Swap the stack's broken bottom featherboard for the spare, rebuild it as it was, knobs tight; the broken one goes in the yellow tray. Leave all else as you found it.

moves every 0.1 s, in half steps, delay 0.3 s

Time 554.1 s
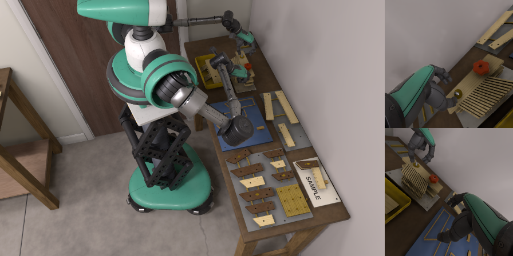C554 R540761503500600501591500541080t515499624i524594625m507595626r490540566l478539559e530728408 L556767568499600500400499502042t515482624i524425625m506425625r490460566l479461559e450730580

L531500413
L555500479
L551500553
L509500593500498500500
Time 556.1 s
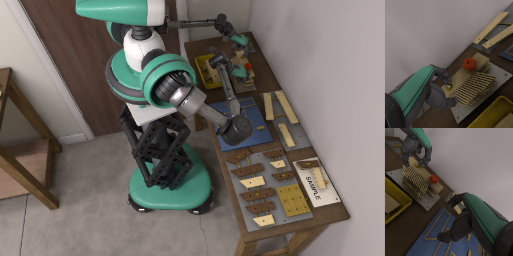C554 R539761503500600501591500541080t515499624i524594625m507595626r490540566l478539559e530728408 L550767557500600500400500499042t515482624i524425625m506425625r490460566l479461559e444732581

hold
L497500503
hold
L503500499
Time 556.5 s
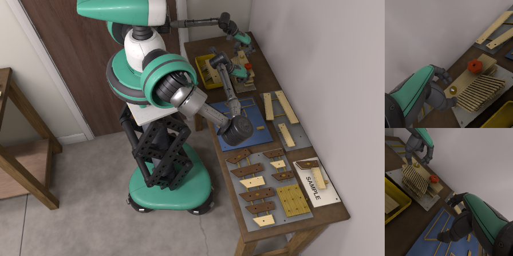C554 R540761503500600501591500541080t515499624i524594625m507595626r490540566l478539559e530728408 L553767563500600500400500499042t515482624i524425625m506425625r490460566l479461559e447732580

hold
hold
hold
hold
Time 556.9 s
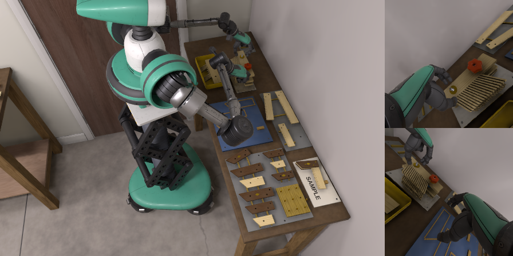C554 R540761503500600501591500541080t515499624i524594625m507595626r490540566l478539559e530728408 L553767562500600500400500499042t515482624i524425625m506425625r490460566l479461559e447732580

L500498500
L500498500
hold
hold
L498482499t500505500i500495500m500495500
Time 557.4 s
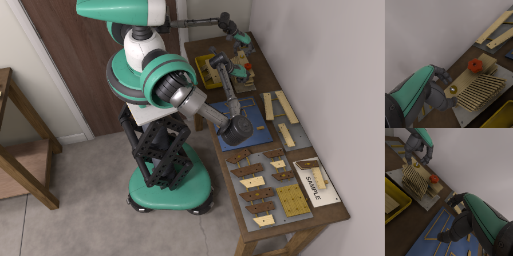C554 R540761503500600501591500541080t515499624i524594625m507595626r490540566l478539559e530728408 L553767563500600500400500499042t515482624i524425625m506425625r490460566l479461559e447732580

L499464504
L501458532
L500466561e495474522
L499484585e489474524
L500496596
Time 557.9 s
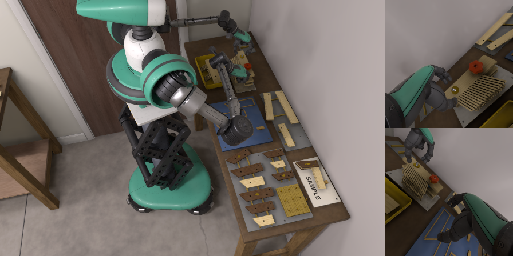C554 R540761503500600501591500541080t515499624i524594625m507595626r490540566l478539559e530728408 L553763563500600500400500498048t515485624i524422625m506422625r490460566l479461559e448731581

L499502592
L498502581
L500502561
L500502542
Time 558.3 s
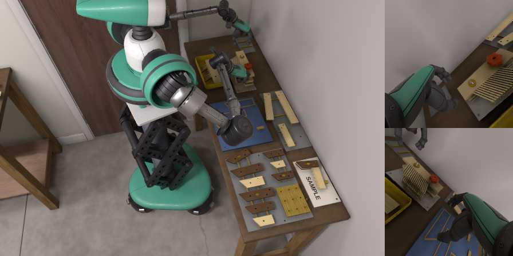C554 R540761503500600501591500541080t515499624i524594625m507595626r490540566l478539559e530728408 L553759579500600500400500499051t515486624i524420625m506420625r490460566l479461559e446726585

L499500523
L501498511
L501498504
hold
